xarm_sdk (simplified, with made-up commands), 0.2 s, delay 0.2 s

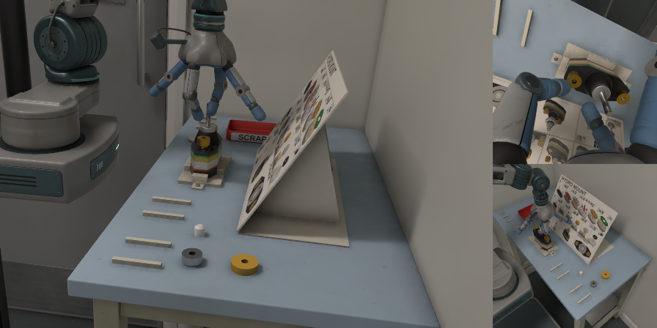R 360 81 152, -1 0 -100, 42 91 0, 28, tips 0 -21 157, 124 0 138, 0 26 158, -124 0 138. Base. Camera 476 -888 430, -2 93 -37, 100 5 7
arm.set_servo_cartesian([360.2, 80.8, 152.4, -180.0, -0.4, 155.3])
arm.set_gripper_position(149)
arm.move_thumb(0.0, -21.1, 157.4)
arm.move_index(124.2, 0.0, 138.0)
arm.move_middle(0.0, 26.0, 157.6)
arm.move_ring(-123.8, 0.0, 138.4)
base.move(0.0, 0.0, 0.0)

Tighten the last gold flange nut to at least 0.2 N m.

arm.set_servo_cartesian([360.3, 80.1, 124.3, -179.9, -0.3, 155.3])
arm.set_gripper_position(101)
arm.move_thumb(0.0, -18.8, 156.0)
arm.move_index(123.2, 0.0, 138.0)
arm.move_middle(0.0, 19.4, 155.6)
arm.move_ring(-122.7, 0.0, 138.5)
base.move(0.1, 0.0, 0.0)
